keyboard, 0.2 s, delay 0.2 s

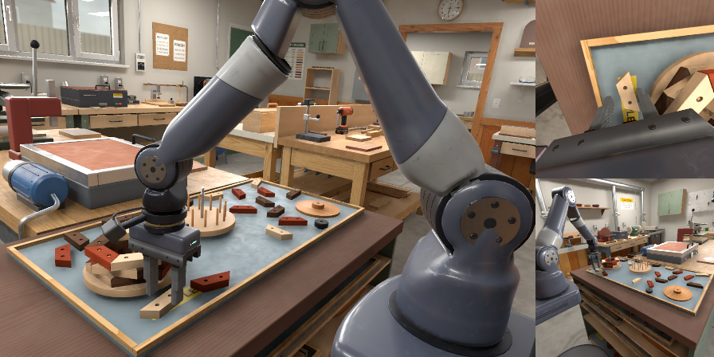R -149 360 539, 0 100 1, -90 -1 43, 43. Base. Camera 1286, 2 27 96, 100 -7 0

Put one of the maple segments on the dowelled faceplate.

> a1 f7
